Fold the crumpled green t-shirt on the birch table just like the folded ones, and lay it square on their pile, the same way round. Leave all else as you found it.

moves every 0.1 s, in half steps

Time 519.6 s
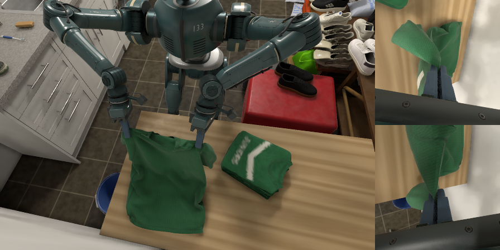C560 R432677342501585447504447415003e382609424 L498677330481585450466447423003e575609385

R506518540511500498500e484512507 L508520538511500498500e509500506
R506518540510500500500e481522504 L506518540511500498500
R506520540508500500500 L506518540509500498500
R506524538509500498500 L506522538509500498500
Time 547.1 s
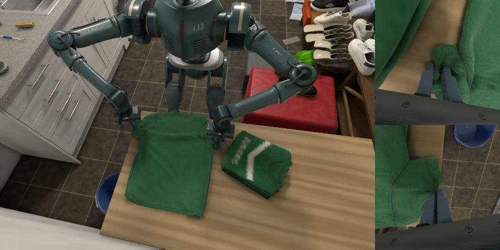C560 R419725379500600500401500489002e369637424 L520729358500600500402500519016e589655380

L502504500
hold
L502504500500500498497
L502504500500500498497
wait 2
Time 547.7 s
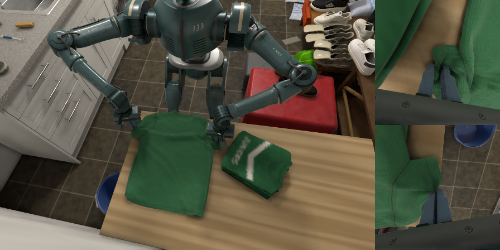C560 R419725379500600500401500489002e369637424 L520729358500600500402500519013e589655380

L502504500500500500496
hold
hold
hold
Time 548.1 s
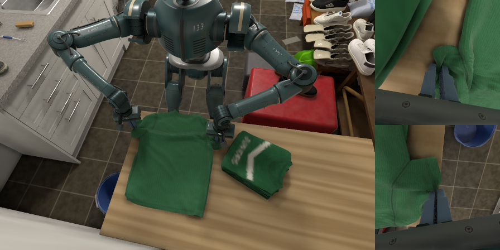C560 R419725379500600500401500489002e369637424 L520729358500600500402500519009e590655380

L502504500500500498497
hold
L502504500500500500504
hold
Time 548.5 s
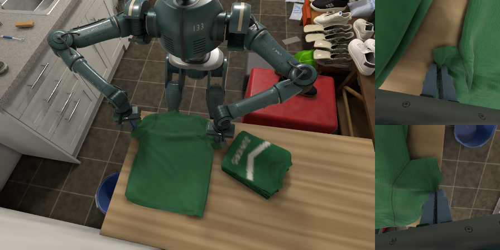C560 R419725379500600500401500489002e369637424 L520729358500600500402500519006e590655380

L500504500500500500497
hold
hold
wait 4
L506496501
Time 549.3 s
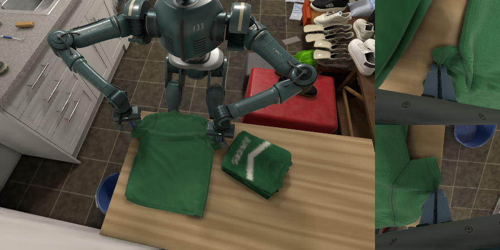C560 R419725379500600500401500489002e369637424 L520729358500600500402500519003e590655380

L512488502
L512480502
L512480502
L514488503500506500500
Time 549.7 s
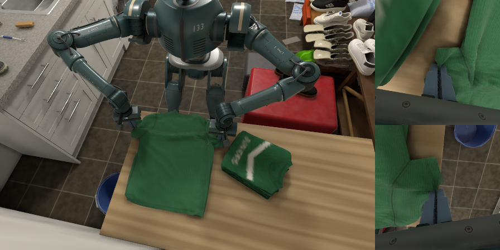C560 R419725379500600500401500489002e369637424 L522726359500600500402500519003e592653382

L516496503500510498500
L518500504500512498500
L518500504500514500500
L516502503500514500500
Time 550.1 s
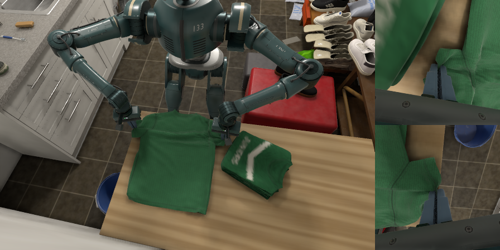C560 R419725379500600500401500489002e369637424 L525725359500600500404500526003e595653384

L517502506500512500500
L517502506500512500500
L518500504500512500500
L518500504500512498500
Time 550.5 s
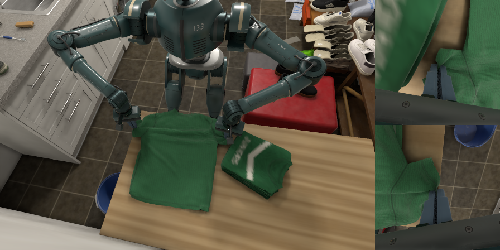C560 R419725379500600500401500489002e369637424 L529726360500600500407500535003e598653387

L516502503500512498500
L510502502500508500500
hold
hold
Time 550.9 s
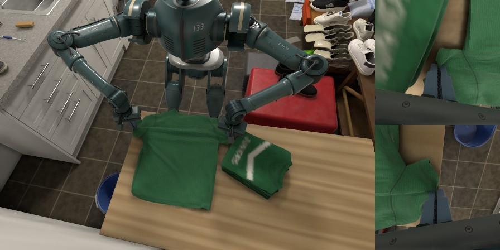C560 R419725379500600500401500489002e369637424 L532726361500600500409501542003e600653388

hold
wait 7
R502482500502502500500 L498500500
R504466499502506500500 L496500499
R509460498500508502500 L494498499
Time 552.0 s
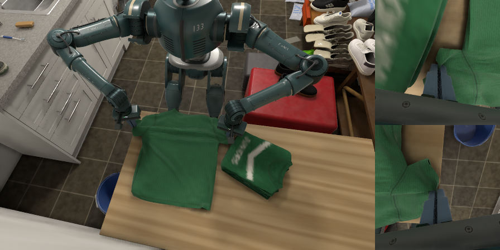C560 R420721378500600500400500491002e369636425 L531726361500600500409501542003e599653388

R513462499500508500500 L494498499
R517462497500508500500 L494500499
R519464496502508500500 L496500499
R524464495500508500500 L498500500
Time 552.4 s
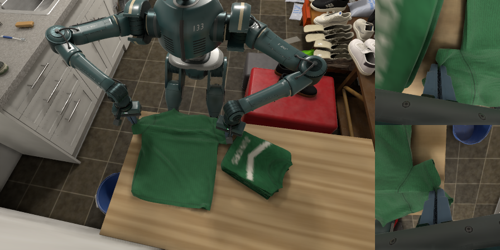C560 R423713378500600500400500497002e370632424 L530726361501600500409501542003e598653387

R527466495500508500500
R532470494500508500500
R534472493500508500500
R538474494500508500500
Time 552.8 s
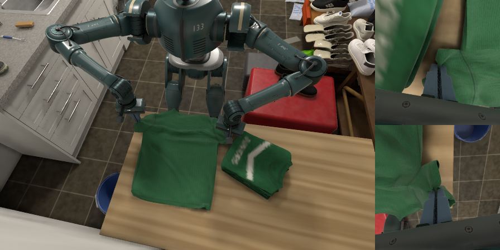C560 R430706376500600500400500503002e374629421 L530726361501600500409501542003e598653387

R540476492500508500500e527476477
R542480492500508500500
R545482491500508500500
R547486491500508498500
